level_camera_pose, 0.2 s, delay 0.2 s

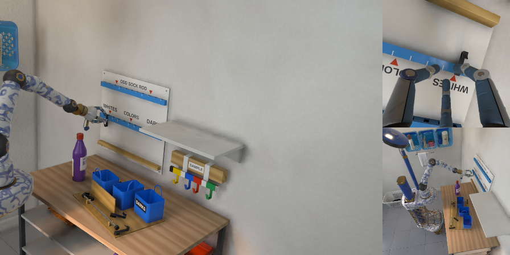R -444 658 2111, 58 42 70, -71 -18 69, 31, tips 0 -23 146, 20 13 147, -21 12 147. Base. Camera 1759, 3 30 95, 99 -11 0
R389664778558542570429482569031t500500500i500500500m500500500 B500500500

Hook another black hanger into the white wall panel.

R400683760546572551419512557031i500499500
